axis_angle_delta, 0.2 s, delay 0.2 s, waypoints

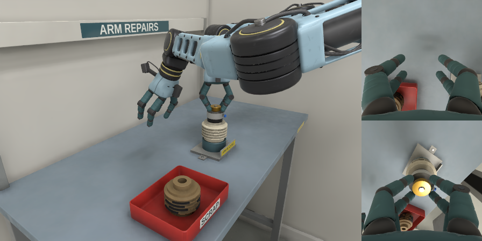R 505 88 162, -1 0 -100, -85 -53 0, 27, tips 19 -22 131, 19 22 131, -19 22 131, -19 -22 131. L 604 283 171, 41 4 -91, 3 -100 -3, 60, tips 19 38 131, 19 -39 131, -19 -39 131, -19 38 131. Base. Camera 129 825 438, 53 -76 -37, -82 -57 -1

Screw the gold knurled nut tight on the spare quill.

right position: 0.0 0.0 0.0; rotation: -0.01 -0.03 1.00 4.6; gripper: 2.6; thumb: 0.0 0.3 0.0; index: 0.0 -0.2 0.0; middle: 0.0 -0.3 0.0; ring: 0.0 0.2 0.0
left position: 0.0 0.0 0.0; gripper: 6.1; thumb: 0.0 0.0 0.0; index: 0.0 -0.1 0.0; middle: 0.0 0.0 0.0; ring: 0.0 0.0 0.0
base: 0.0 0.1 0.0
